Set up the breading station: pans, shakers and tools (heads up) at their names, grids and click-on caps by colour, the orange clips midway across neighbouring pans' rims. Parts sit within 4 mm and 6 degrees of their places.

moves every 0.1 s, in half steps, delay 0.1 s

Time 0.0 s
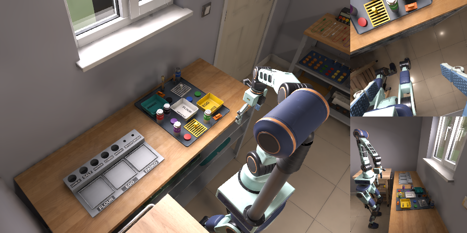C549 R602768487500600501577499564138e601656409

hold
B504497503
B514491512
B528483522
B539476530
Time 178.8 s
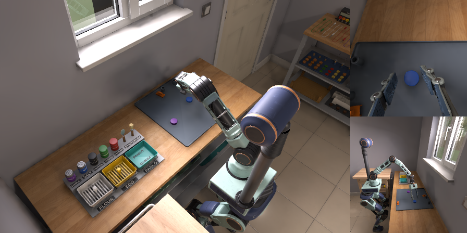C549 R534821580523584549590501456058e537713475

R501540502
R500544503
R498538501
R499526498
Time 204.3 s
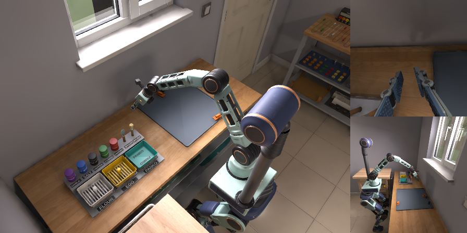C549 R452805536454585525548500588030e551703477

R559508594
R559510594499502496500
R559510594498502494500
R559514594498500494500
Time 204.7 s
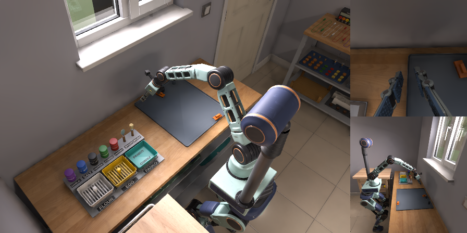C549 R465807556457587524549499587030e558707489

R562516594497500497500
R560518593497502497500
R559522591499502496500
R552530582
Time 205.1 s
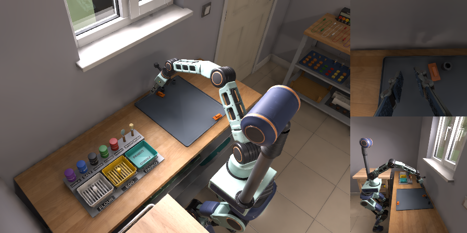C549 R479811577460589523549500587030e563716500

R542532567
R527532545
R512528524
R505518509
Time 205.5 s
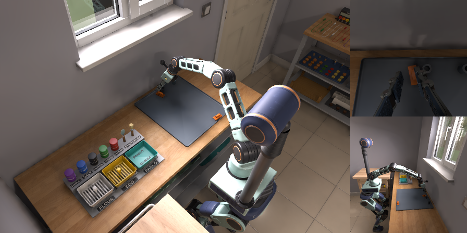C549 R487818589461589522549500587030e566725508

hold
hold
hold
hold
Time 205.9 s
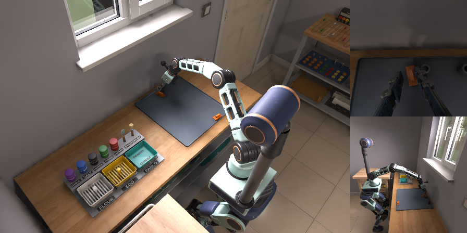C549 R487819590461589523549499587030e566727509

hold
R501512502500502500500
R503528503498506501500
R501542502497506500500
R500544503500504500500
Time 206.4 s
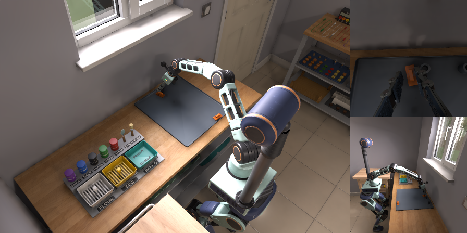C549 R487822590461589523551500586030e565728509

R500536503
R500526500500502500500
R500512500
hold
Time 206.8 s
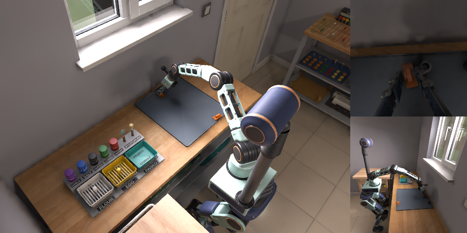C549 R487830590462589524553500585030e564731510

hold
R500498500500500500470
hold
hold
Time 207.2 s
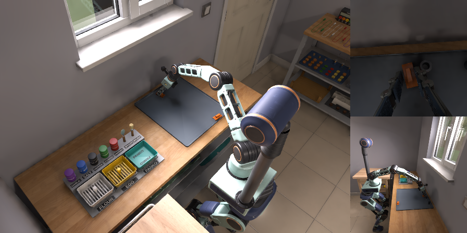C549 R487830590462589524553500585027e564732510

hold
hold
hold
hold
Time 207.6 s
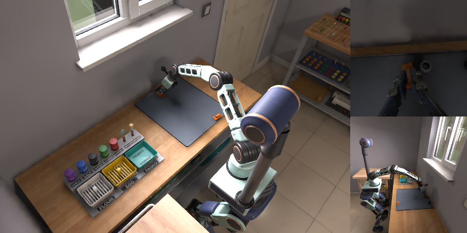C549 R487830590462589524553500585011e564732510

hold
R500486500
R500468497
R497444490
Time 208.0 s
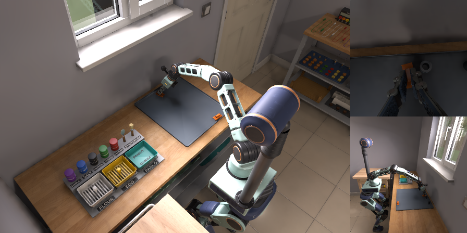C549 R487828590462589524553500585011e564731510

R494428479
R486422457
R479424437
R472434422499502498500e501434450
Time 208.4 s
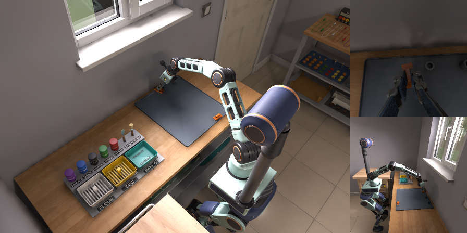C549 R485813584462589524553500585011e565721505

R469446414499504498500
R466460409
R467466406500504500500
R465472404
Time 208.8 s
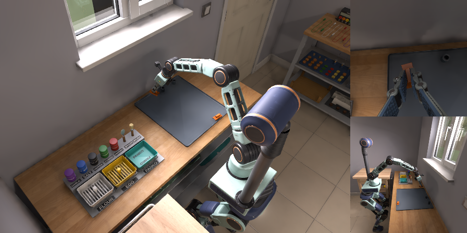C549 R478802565463589525555500584011e564707493

R464476403499504498500
R463482401497504500500
R463482398497504500500
R464484400499504498500
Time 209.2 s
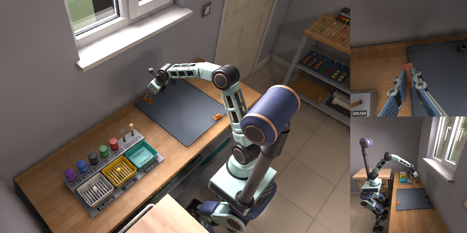C549 R470797543463589526558500582011e561698479

R463486401500504500500
R463486401500504500500
R464484400500504500500
R463484401499504498500
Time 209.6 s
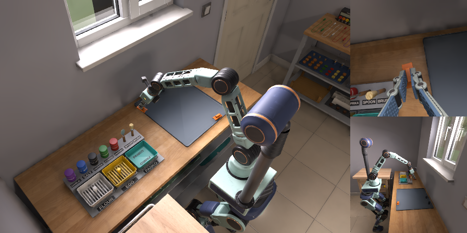C549 R462793521464589527560500580011e558693466

R463486401499504498500
R463484401500504500500
R463482398500504500500
R464484400500504500500
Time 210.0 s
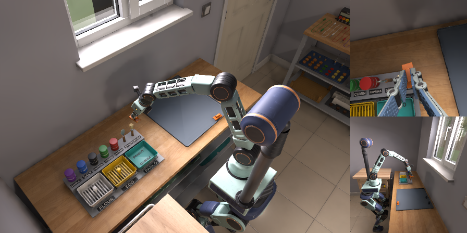C549 R454790499465590528563500578011e555690455

R463484401498504501500
R463484401498504501500
R464484403500504500500
R464484403500504500500
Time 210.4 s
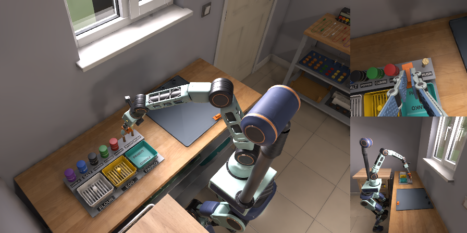C549 R447787480466590528565501576011e552690447

R463486401
R462490400500504500500
R462494397
R462504397498504501500
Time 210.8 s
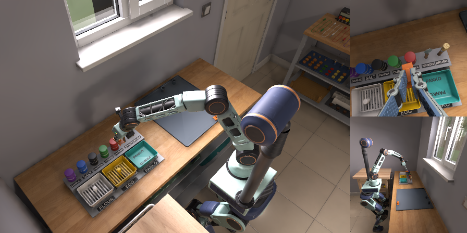C549 R438784456467590529568501574011e546693439

R463514401498504501500
R465532407
R466548414500502500500
R472568428498502501500
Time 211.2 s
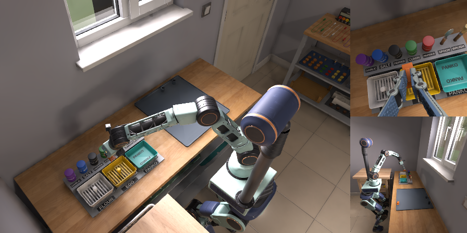C549 R430788434468590530569501572011e537699430

R478582445498502501500
R486584467e466538484
R492578481e472532492
R496560493
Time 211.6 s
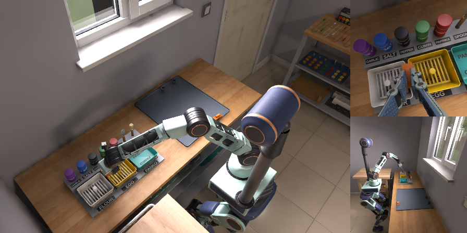C549 R426806424468590530570501571011e528708424

R500540497
R502520499500500500500
hold
hold
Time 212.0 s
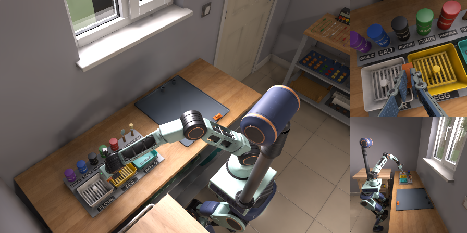C549 R426813423468590530570501571011e525712422

hold
R499506498
R499514496500498497500
R499520496
R499520498500500500500
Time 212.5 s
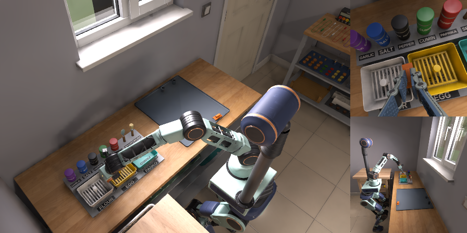C549 R426815423469590530570501571011e524712422

R500518500
R500516500
R500510500
R500504500500500500513
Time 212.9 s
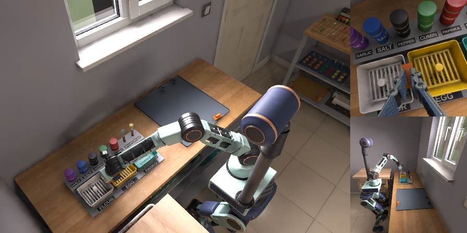C549 R426819422469590530570501571011e523714422

hold
hold
hold
hold
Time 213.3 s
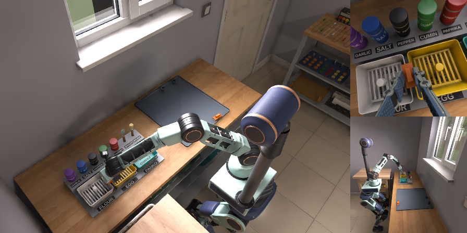C549 R426819422469590530570501571024e523714422

hold
R500484500
R504466502
R515448511
R529442523
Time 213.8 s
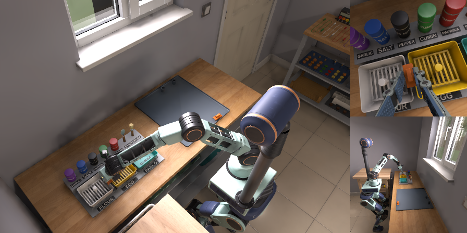C549 R426816422468590530570501572024e524713422

R553448542499496498500
R573466557497490497500
R584482568498484494500
R587492568496480493500
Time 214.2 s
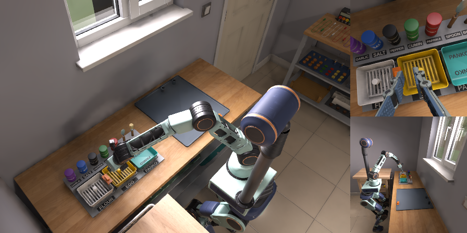C549 R436805431468590528567501574024e535701428

R586498567496476493500
R588500570495474491500
R588502570495474491500
R586504567495474491500
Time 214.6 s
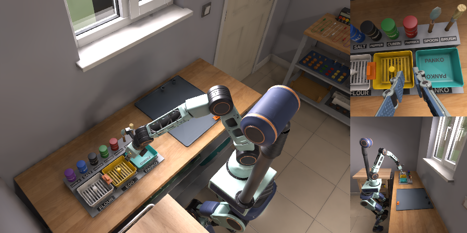C549 R455804446468592520553500585024e551690438

R586506567497472490500
R587506568497472490506
R586508567497472490500
R586506567497472490500
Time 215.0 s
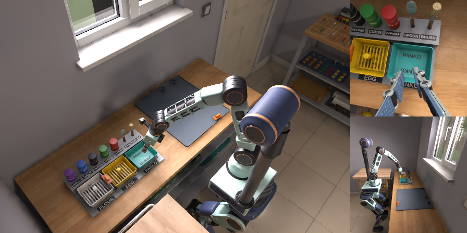C549 R474805461470595511535500594025e565685446

R586506567497472490500
R587506568498472491500
R587506568500472490500
R586504567500472490500e530496517
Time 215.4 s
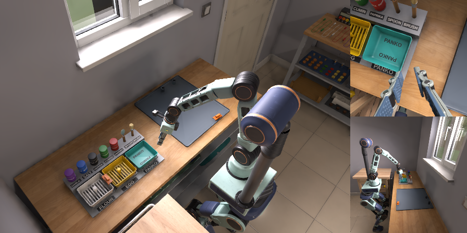C549 R493806476474597503515501599030e575682449

R587506568500472490500
R588504570500472490500
R587504568502474490500
R586504570502474490500
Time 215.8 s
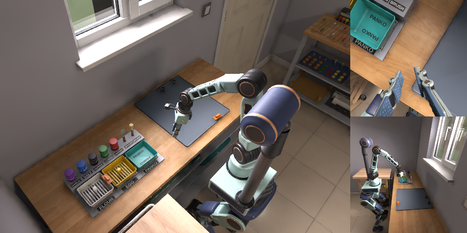C549 R512807491480598498495501600030e581682452

R587504568502472490500
R588504570502472490500
R588504570502472490500
R584504568502472490500
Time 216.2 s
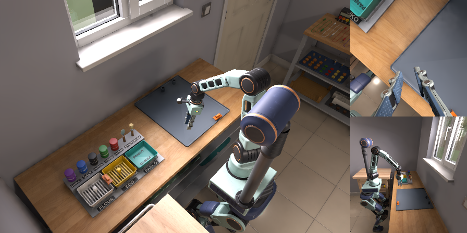C549 R529808504486599497477500597030e584682456

R584506568504474492500
R587506568505474491500
R585506570505474491500
R585508570505474491500
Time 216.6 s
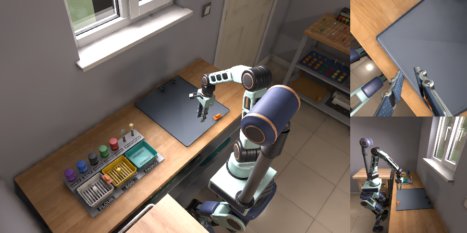C549 R550809521494600497456500590030e588684463

R585514570505476493500
R583518566503480495500
R574524558505486496500
R562528550503492497500
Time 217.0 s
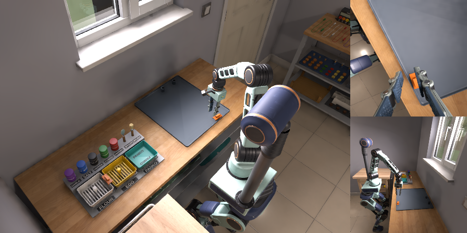C549 R569812536499600498440501580030e592687471

R541530534e519518533
R522528518502500499500
R508516506
hold
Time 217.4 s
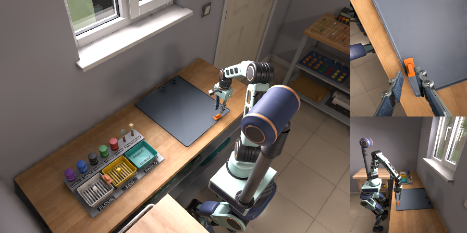C549 R579818544500600499438501578030e596691479

hold
hold
R500514503
R498528507
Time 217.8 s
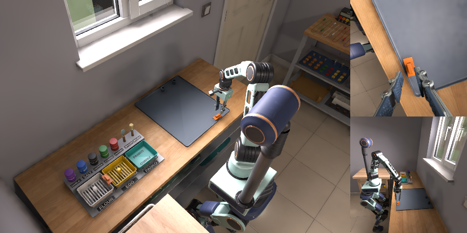C549 R579819544500600500438500578030e595691479

R498540507500502500500
R500546503
R500538500
R499526498502500499500
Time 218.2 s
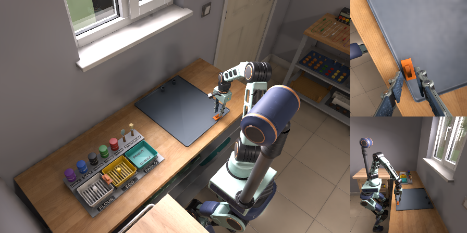C549 R579825545501600500438501579030e595694484

R500512500
hold
hold
R500500500500500500470
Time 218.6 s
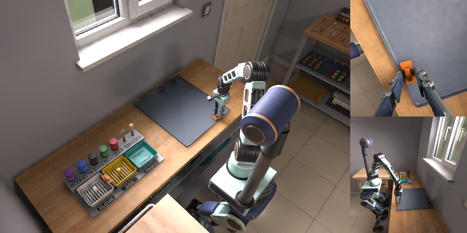C549 R579830545501600500438500579030e594696486

hold
hold
hold
hold
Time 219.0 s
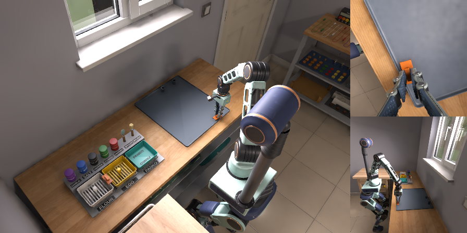C549 R579830545501600500438500579013e594696486

hold
hold
hold
R499484498
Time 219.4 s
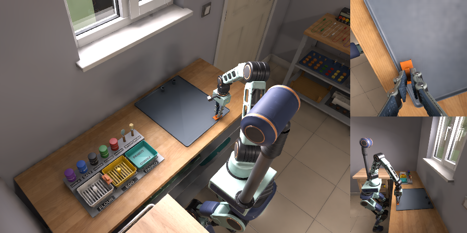C549 R579830545501600500438500579011e594696486

R495468497
R478456482500502500500
R458454467500504500500
R435458452500510500500
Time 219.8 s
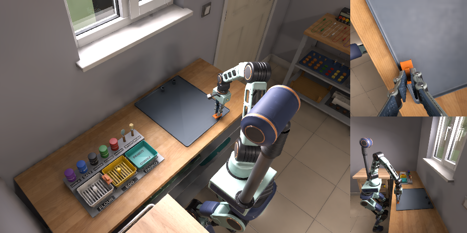C549 R578826544501600501439500579011e594693482

R423468444498518501500
R416476439498524501500
R415482438498530501500
R414486436500532500500
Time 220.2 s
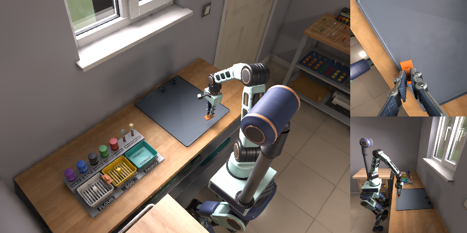C549 R561817532501600501449500586011e588688471

R413488435500532500500
R414490436498532501500
R415492438498534501500
R412492437498534501500
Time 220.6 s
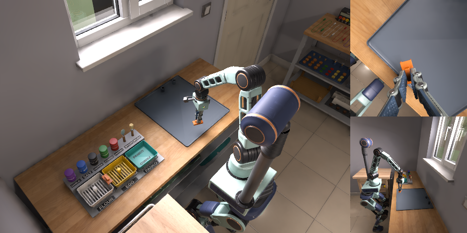C549 R542814518501600501471500596011e581685464

R411492436498532501500
R412492437498532501500
R412492437498534501500
R412492437501532502500
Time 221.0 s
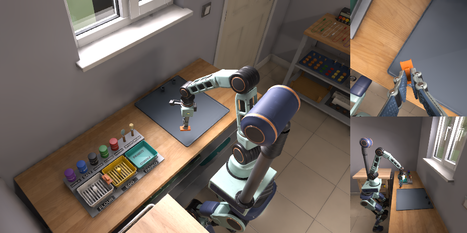C549 R523812504501600500496500600011e575685461

R414492439501532502500
R414492436498534501500
R414492436498534501500
R415492438498532501500
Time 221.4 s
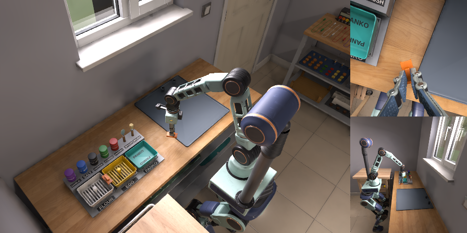C549 R503811489500600500520500598011e566687459

R414492436500532503500
R411492436501532502500
R411492436500534500500
R411494436498534501500
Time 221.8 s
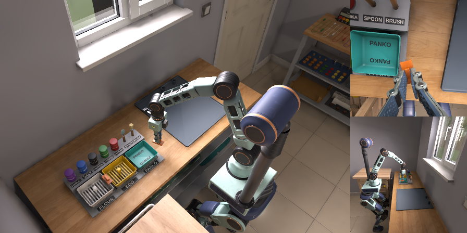C549 R485809476500600500543500590011e556690456

R412496437500532503500
R412500437500530503500
R415506438500526503500
R424514446500516503500
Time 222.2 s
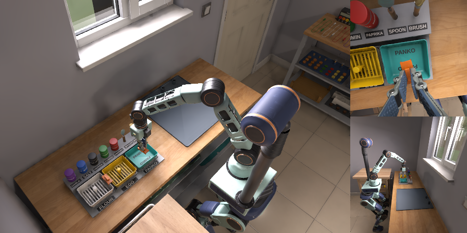C549 R465808461500600499564501577011e543697452

R436520454500508503500
R459526469500504500500
R480528485
R495518497
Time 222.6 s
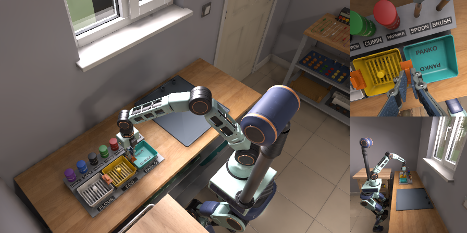C549 R452812451500600499570500571011e532705449

hold
hold
hold
R497506500
